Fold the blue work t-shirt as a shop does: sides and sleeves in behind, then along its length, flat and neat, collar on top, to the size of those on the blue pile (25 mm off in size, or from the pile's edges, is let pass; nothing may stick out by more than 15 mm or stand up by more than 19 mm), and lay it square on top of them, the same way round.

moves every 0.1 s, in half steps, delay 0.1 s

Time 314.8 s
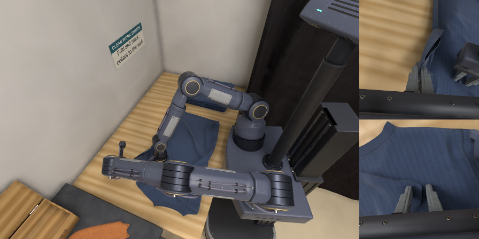C548 R464744366497595469417514553026e505626413 L430718376511583554598500481003e491638316

R502480506
R501470508
R501468508
R503464510
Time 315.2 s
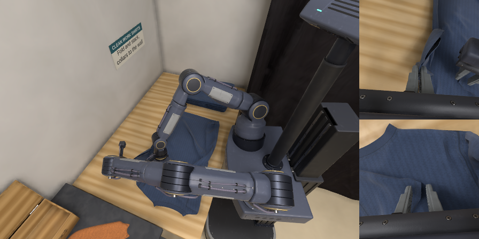C548 R464740367496595469417514553026e506624415 L430718376511583554598500481003e491638316

R505462512
R509464517500502500500
R513466519502506500500
R520468524504510502500
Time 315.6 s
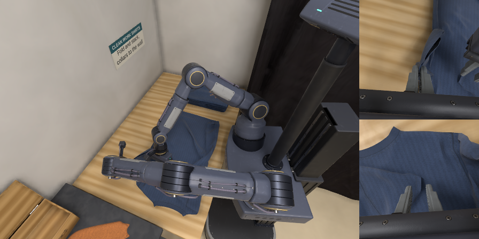C548 R465732370496595470417514554026e509618417 L430718376511583554598500481003e491638316

R526466528504510502500
R535466537504512502500
R541466541504512502500
R548468546504512502500
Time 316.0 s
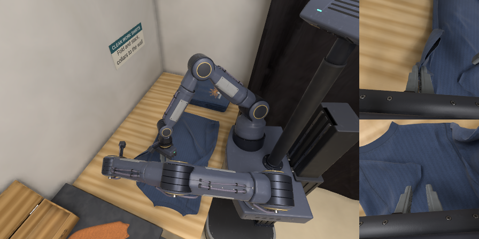C548 R471726376492596473422511561026e516610419 L430718376511583554598500481003e491638316

R554468548504514502500
R558474555506516500500 L506498500498500500500
R562478557506516500500 L510498499
R559486559506516502500 L514498497496500502500
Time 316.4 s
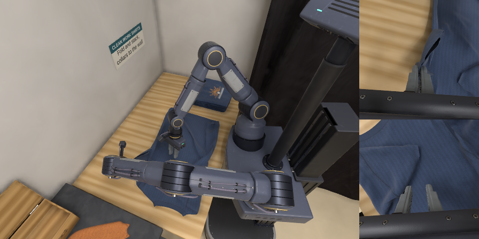C548 R482720387488597477429508569026e526600423 L431718376511584554598499481003e491638316

R555492559506516502500 L518498495494500504500
R553496560506518500500 L522498496492500505500
R551498562506522498500 L527500494492500505500
R553500566506524498500 L533500495490498505500
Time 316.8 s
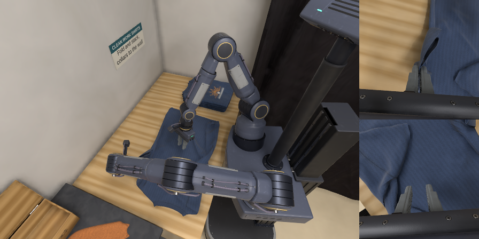C548 R493718400484597482438504578026e536593427 L434718375509586550598501481003e493633316

R553500568506524498500 L537500493487498507500
R553498568506522500500 L539500491487500509500
R553498568506522500500 L541500489487500509500
R553498566506522498500 L543500487485498507500
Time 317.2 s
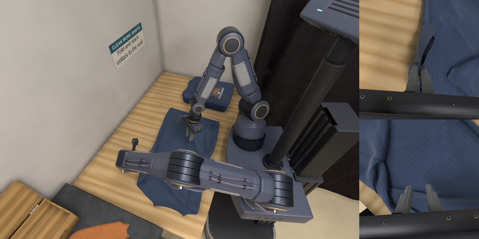C548 R503718414482598489452501588026e543590430 L442718373504590543598505481003e497624316

R553500566508522499500 L545498488483498509500
R549500564508522499500 L545502488485500507500
R549500564506522500500 L547508486487500507500
R547500562504520498500 L549518484488500505500
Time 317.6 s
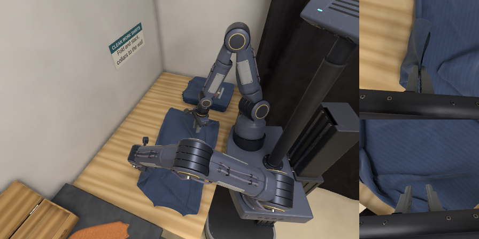C548 R513718428481598496467497594026e550587432 L451719371499594533598508482003e503615318

R548500558504520498500 L551526486488500505500
R546502556504520496500 L549534486488500505500
R542506552502518496500 L543538485488500505500
R542510550500518496500 L537540487490502503500e505498537
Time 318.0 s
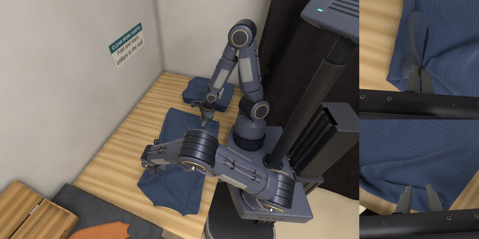C548 R522719439482598500479496598026e556586436 L459724369495597525598510481003e507611322

R540512547500518498500 L531540488490500503500e503504536
R537512541502516498500 L523536492492500503500e499508532
R535514539502514498500 L519536493494500504500e496512526
R531514535500514498500 L514532495496500502500
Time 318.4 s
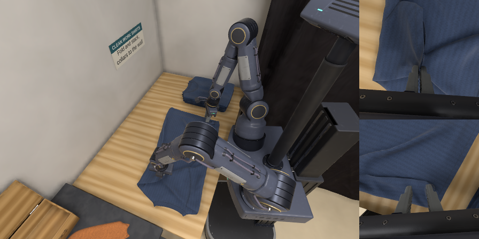C548 R531721450484599503492496600026e558587442 L466733366493598518597511480003e507611329

R530514532500512498500 L510532495496500502500
R526512530500512498500 L508526497
R524510526500510498500 L506522498498500502500
R520508522500508498500 L504516498
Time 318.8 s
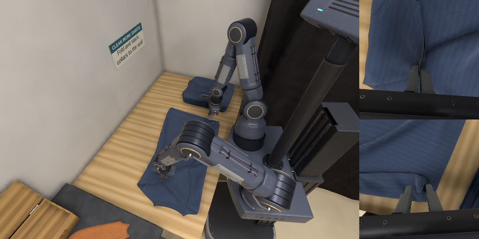C548 R536725457486599504501496600026e559589448 L468740366492598516597512480003e506614333

R517506517502506498500 L502512498
R511504511
R506502502500502500500 L500502498
hold
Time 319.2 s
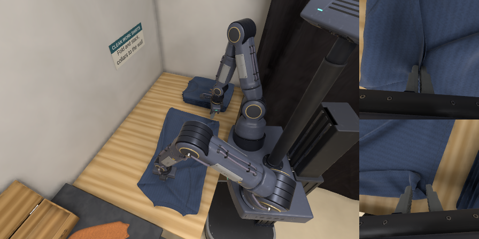C548 R539726460487599505504495600026e559591451 L468742366491598515597512480003e505616334

R502498498
L502498498
hold
R502498498500502500518
R500498500500502498500
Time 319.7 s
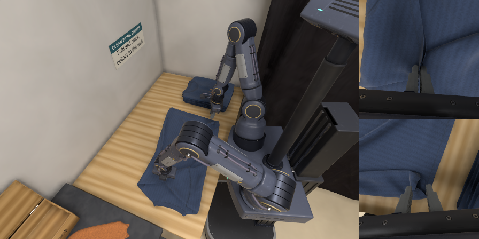C548 R539726460487599505505496600026e559591451 L468742366491598515597512480003e505616334

R498500502498504496500 L502500498
R496502502497506492500
R496504502495508490500 L502502498
R496508504495510488500 L500502500
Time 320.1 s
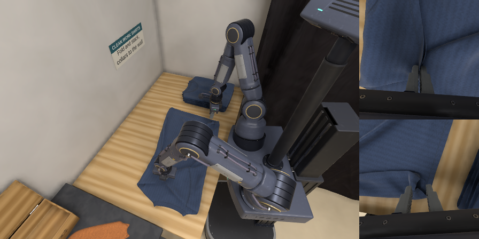C548 R538726461492600504508497600026e557591451 L468742366491598515597512480003e505616334

R498514504493512487500 L500502498
R498520504493512485500 L502502498
R498524502491512483500 L502504498
R498526500491512483500 L502504500
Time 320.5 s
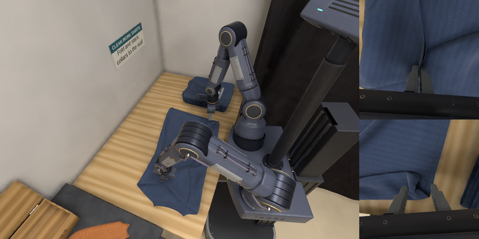C548 R537730462502600499516501599044e551594452 L468743366491598515597512480003e504617334

R502530500493512485500 L500504498
R504532498495510488500 L502504498
R502534498497508492500 L502504498
R502536498 L502504498
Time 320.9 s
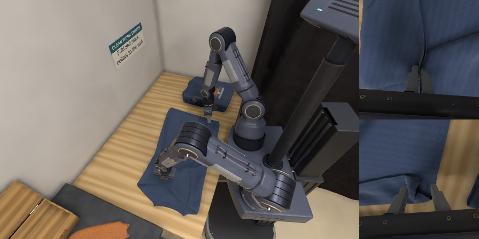C548 R537736462512599494524503597044e541600455 L468744366491598515597512480003e504618334

R502536498
R502530498 L502502498
R500520498 L502502498
R502514498 L502504498
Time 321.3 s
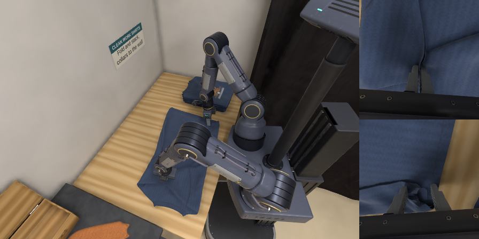C548 R537743462513599493526503597044e535607459 L468745366491598515597512480003e503618334

R502508498
R502506498
hold
hold
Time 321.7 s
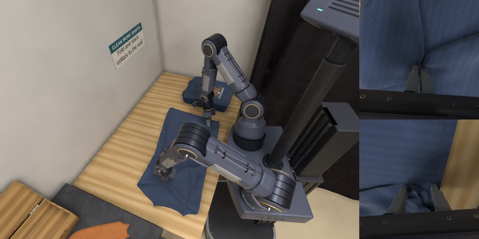C548 R537746462513599493526504597044e533609460 L468745366491598515597512480003e503618335

hold
R502500498500500500497
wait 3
R502500498500500500497
hold
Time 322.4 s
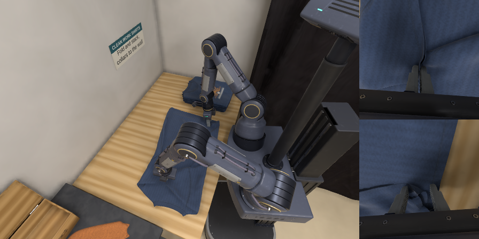C548 R537746462513599493526504597041e533610460 L468745366491598515597512480003e503618335

R500498500500500500497
hold
R500498498500500500497
hold
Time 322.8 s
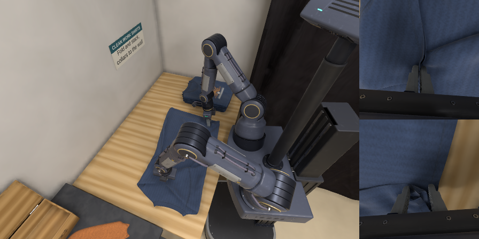C548 R537746462513599493526504597035e534610460 L468745366491598515597512480003e503618335

R502500498502500500497
hold
R502498498500500500497
hold
